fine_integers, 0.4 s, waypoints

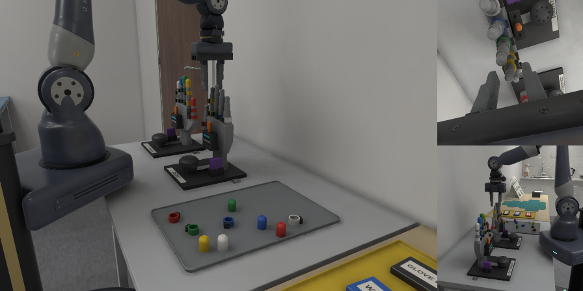R 383 -214 252, 0 0 -100, -81 58 0, 34. Base. Camera -424 -663 362, 84 45 -30, 47 -88 0
38318,-21380,25193,-14375,27909,-32,3375,0,0,0

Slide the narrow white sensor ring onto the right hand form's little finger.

34018,-27655,26390,-12203,28906,-59,3675,-4,0,-2
